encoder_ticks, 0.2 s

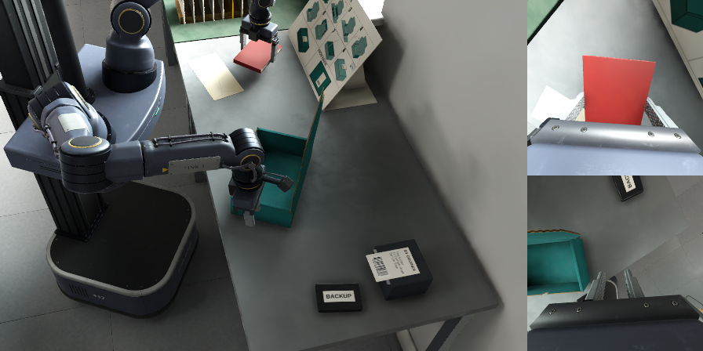R joints 37 53 61 83 -68 77 33, 559 -257 943, 10 0 -99, 0 -100 0, 34. L joints 27 34 -19 103 -9 32 42, 366 471 818, 0 0 -100, 97 -23 0, 104. Torso joints 524. Base. Camera 747 -1005 2037, -14 62 -78, 96 27 4
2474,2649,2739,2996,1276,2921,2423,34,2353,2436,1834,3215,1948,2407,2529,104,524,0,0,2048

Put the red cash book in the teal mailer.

2437,2673,2723,2927,1305,2996,2396,34,2240,2434,1802,3256,1942,2398,2637,94,523,0,0,2048
